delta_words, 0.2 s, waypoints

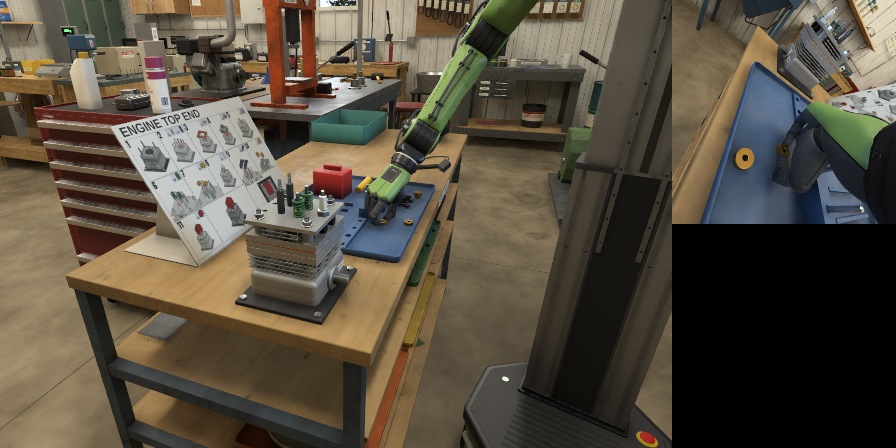R 103 416 909, -18 98 8, -66 -6 -75, 7, tips 18 31 107, 18 61 108, 6 44 66, -10 41 59. Base. Camera 1240, 0 42 91, 100 1 0

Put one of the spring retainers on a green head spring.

R left 1 up 22 ccw 3 close 7t500501498i501495498m500501498r500500500 B500500500
